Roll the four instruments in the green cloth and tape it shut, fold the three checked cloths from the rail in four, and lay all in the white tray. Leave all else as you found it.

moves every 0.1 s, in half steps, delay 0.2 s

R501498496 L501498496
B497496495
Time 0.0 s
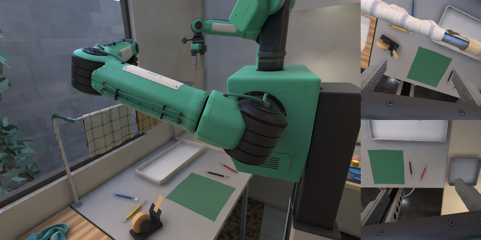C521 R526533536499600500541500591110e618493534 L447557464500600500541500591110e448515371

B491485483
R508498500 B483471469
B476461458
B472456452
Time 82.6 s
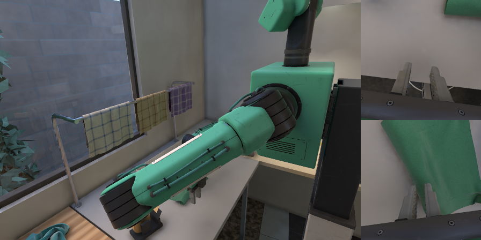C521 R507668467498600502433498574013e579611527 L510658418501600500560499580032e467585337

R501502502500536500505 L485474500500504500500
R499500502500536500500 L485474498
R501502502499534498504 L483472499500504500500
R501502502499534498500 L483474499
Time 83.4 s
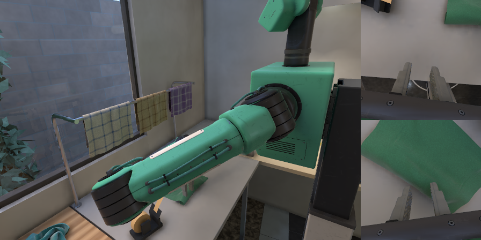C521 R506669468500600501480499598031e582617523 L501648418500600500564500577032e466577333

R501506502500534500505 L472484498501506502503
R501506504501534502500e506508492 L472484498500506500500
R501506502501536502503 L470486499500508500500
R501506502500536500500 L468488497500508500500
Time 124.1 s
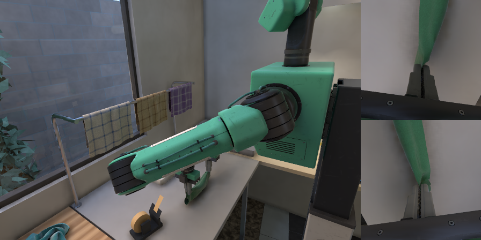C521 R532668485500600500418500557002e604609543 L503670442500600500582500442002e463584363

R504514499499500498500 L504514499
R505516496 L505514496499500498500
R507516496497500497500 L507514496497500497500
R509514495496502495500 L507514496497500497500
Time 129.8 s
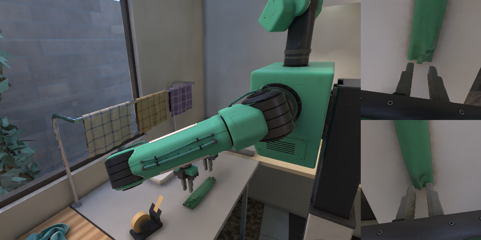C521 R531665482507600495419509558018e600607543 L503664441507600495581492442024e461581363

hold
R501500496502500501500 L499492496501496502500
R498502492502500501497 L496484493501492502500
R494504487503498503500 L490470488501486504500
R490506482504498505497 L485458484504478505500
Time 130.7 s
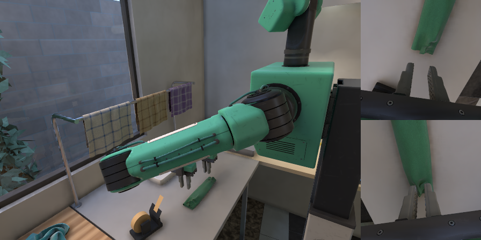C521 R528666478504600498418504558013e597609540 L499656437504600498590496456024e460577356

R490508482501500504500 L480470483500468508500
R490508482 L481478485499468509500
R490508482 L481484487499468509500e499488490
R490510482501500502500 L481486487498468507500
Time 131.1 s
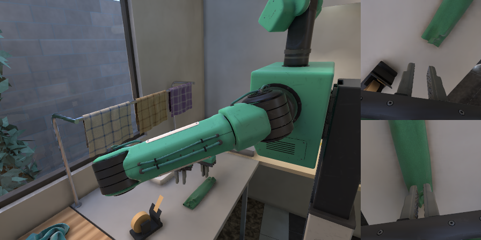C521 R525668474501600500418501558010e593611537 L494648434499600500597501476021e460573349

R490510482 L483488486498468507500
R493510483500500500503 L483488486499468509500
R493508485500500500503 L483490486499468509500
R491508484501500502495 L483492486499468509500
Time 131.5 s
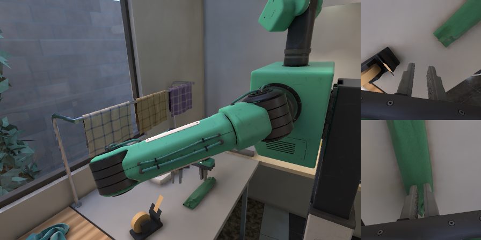C521 R522671469500600500418500558010e590613533 L489644430493600498600507502021e460571346

R491508484 L483492486499468509500
R493508485500500500497 L481490487499466509500
R493508485 L481492487499466509500
R491510484 L484492488498468507500
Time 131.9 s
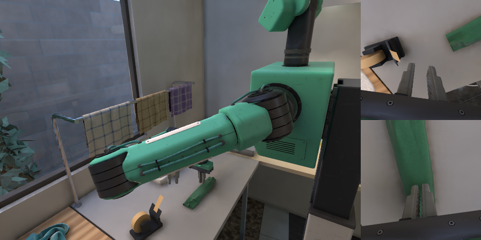C521 R520673466500600500418499558005e588614530 L485643427488599495596513526021e461571344

R493508485 L486492490498472507500
R495506489 L489492491500476506500
R498504492 L493494492499484504500
R501502496 L496496495499490502500e497492505
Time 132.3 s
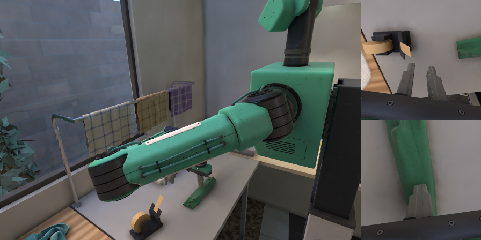C521 R518675463500600500418500558000e585616527 L481641425485598491587518546021e461571343

R501500498
hold
hold
hold
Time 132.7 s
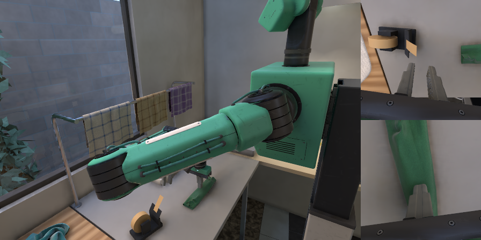C521 R517676461500600500418500558000e584616526 L479641424483598488581521555021e461570343

hold
R502498501
L505496503
hold
R504498501 L502498501
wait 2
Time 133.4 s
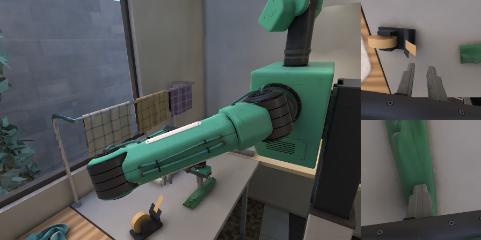C521 R517676461500600500418500558000e584616526 L480641424483598488581520555021e461570343

R502502499
R501508502
R501514502
R502518499
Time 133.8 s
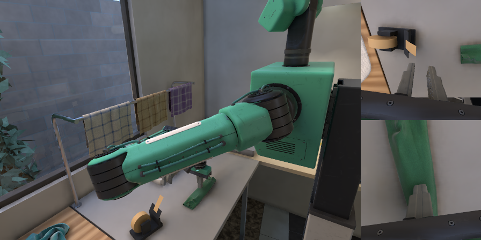C521 R517677461500600500418500558000e585616526 L479641424483598488581520555021e461570343

R502516499
R502510499
R502504501
hold
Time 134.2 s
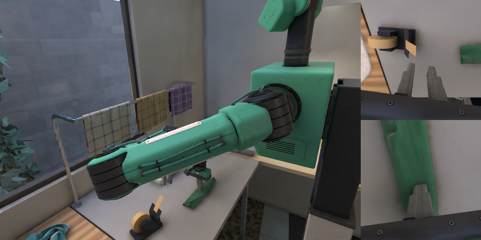C521 R517680462500600500418500558000e585617525 L479641424483598488581520555021e461570343

hold
R502500499
hold
hold
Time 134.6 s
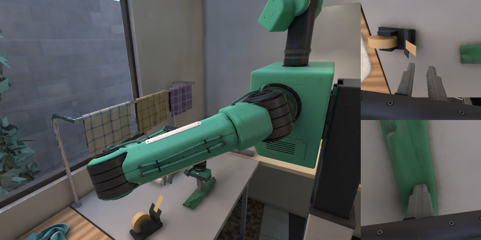C521 R517681462500600500418500558000e585618525 L479641424483598488581520555021e461570343

R502500501
hold
R502502499
R507502496
R511502495
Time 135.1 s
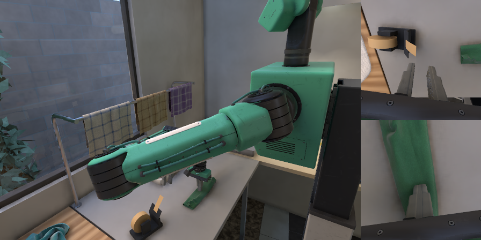C521 R517681462500600500418500558000e585618525 L479641424483598488581520555021e461570343

R513502494
R515502493
R514502492
R514502492
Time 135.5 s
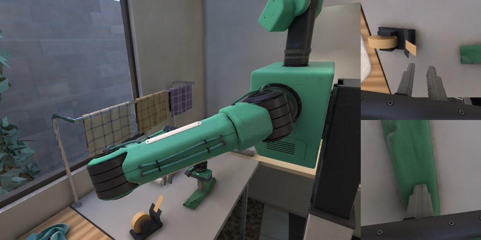C521 R518681461500600500418500558000e586618525 L479641424483598488581520555021e461570343

R517502493
R517500493
R515502493
R515502493
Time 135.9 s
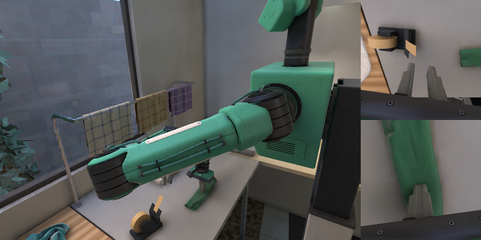C521 R520681459500600500418500558000e587619524 L479641424483598488581520555021e461570343

R515500493
R514502492
R515502493
R515500493
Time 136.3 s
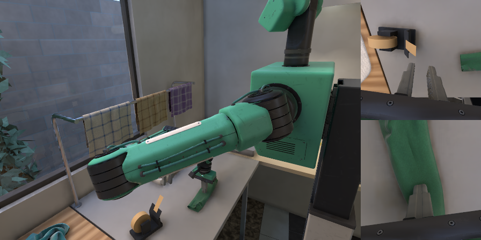C521 R522681458500600500418499558000e588620524 L479641424483598488581520555021e461570343

R515500493
R512502492
R509502495
hold
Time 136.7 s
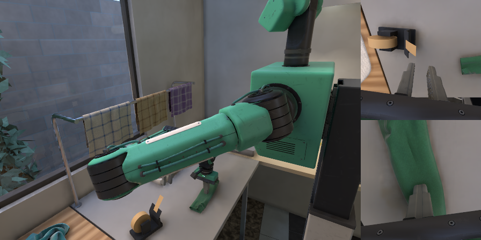C521 R525681456500600500418500558000e588620524 L479641424483598488581520555021e461570343

hold
hold
R504498501 L502498501499498502500
R505496503 L502500501497498505500
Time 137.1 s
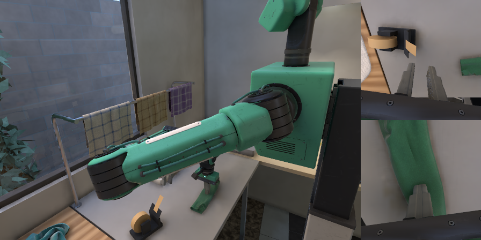C521 R526681455500600500418500558000e589621524 L479641424483598488581520555021e461570343

R506490505 L503502503496498507500
R504484505 L502502506493496511500
R504478505 L502504506490494514500
R504476507 L500506506490494514500
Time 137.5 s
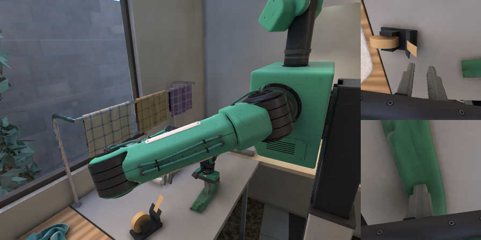C521 R526681456500600500418500558000e589620524 L479641424480597487579524556021e461570345

R507476508 L499506504490494514500
R507474510 L499506504488494514500
R510476514 L501508502488496514500
R513478521499500498500 L499510502488496516500
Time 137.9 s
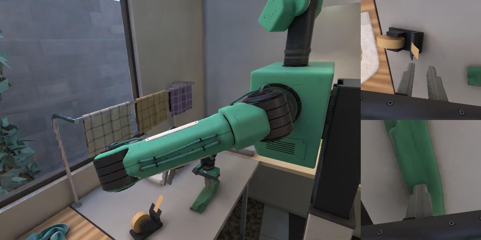C521 R527675457500600500418500558000e589619526 L479643425470593477573537557021e460573353

R520478532 L498510501490496514500e499506538
R525478540 L498510499491496511500e496492535
R529480548 L497512497493496511500e497492532
R530484549 L497512497493498511500e498496528
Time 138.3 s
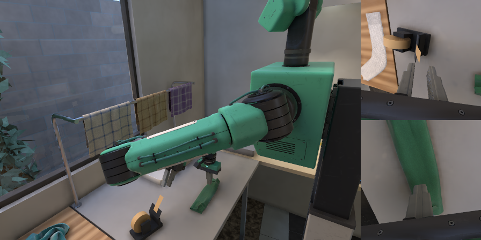C521 R530671463501600500418501558000e592617531 L478645426462587468567549556021e459575361

R532486549 L496512495492498509500e497494526
R529486548 L496512495492498509500e497492526
R528486544500502500500 L496512493494498506500e499492523
R524488537 L496510495495498506500e498490521
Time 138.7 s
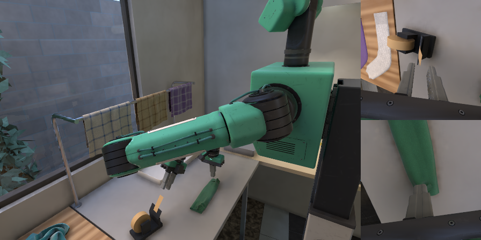C521 R536667473500600500418500558000e600613539 L477648425457582463562557554021e459573367

R516492526500500500500 L499506496497498505500e498488520
R511494515 L501502498e499488517
R506496506 L501500498498500501500e499492511
hold
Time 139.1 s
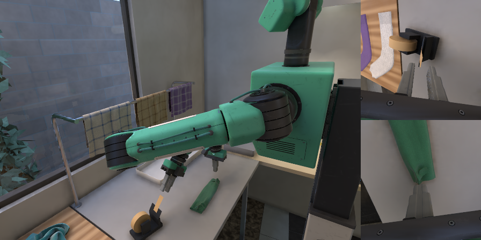C521 R540665481500600500419500558000e608609544 L476650424454579460559561553021e458571371

R502500499
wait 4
L501500498
hold
hold
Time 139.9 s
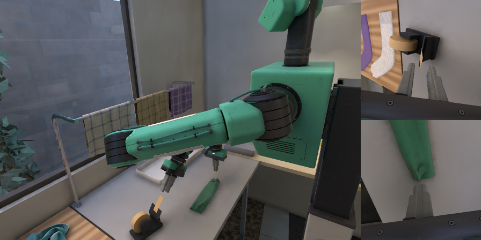C521 R541665481500600500419500558000e609608545 L476651424454579459559562552021e458570372

hold
L499502498
L496506495
L493512490
L490518488
